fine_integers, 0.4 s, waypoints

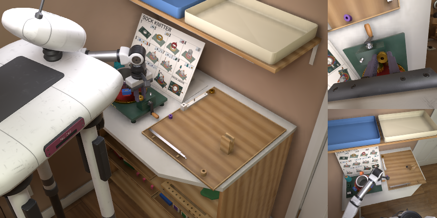R 600 37 105, 1 2 -100, -96 29 -1, 25. Base. Camera -428 -785 1179, 62 42 -66, 55 -84 -2
59960,3731,10477,-18572,25076,100,2510,0,0,0

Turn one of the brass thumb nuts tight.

60009,3551,10491,-5436,30856,256,9,45,39,2
